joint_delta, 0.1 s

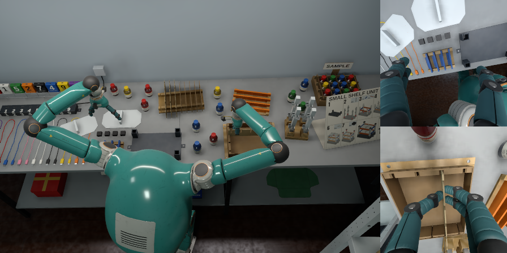R joints 126 97 -89 119 102 -82 34, 465 -312 86, 8 1 -100, 96 26 8, 0, tips 0 -7 145, 12 8 146, -12 8 146. L joints 75 132 -11 126 -41 98 -49, 294 326 249, 0 0 -100, 0 -100 0, 126, tips 0 75 145, 12 -74 147, -12 -74 147. Torso joints 346. Base. Camera -523 -407 1551, 54 19 -82, 26 -96 -5

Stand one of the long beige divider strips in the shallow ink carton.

R486499495504491516501500t500511495i500490496m500489495 B500500500
